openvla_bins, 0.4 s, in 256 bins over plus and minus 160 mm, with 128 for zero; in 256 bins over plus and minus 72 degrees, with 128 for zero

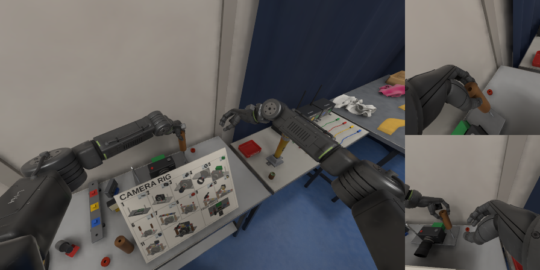R 88 -36 662, -66 64 39, -24 -67 70, 20, tips 12 23 105, 20 55 105, 5 56 105, -9 33 56, -19 34 49. L -95 4 757, 29 66 69, 2 72 -69, 24, tips 13 -21 104, 20 -56 105, 4 -59 105, -9 -35 47, -18 -35 43. Base. Camera 1556, 0 -72 -70

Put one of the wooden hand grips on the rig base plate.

128 128 128 128 128 128 64 128 128 128 128 128 128 128 128 128 128 128 128 128 128 128 129 161 160 128 127 129 28 128 128 128 128 128 128 128 128 128 128 128 128 128 128 128 128 128 128
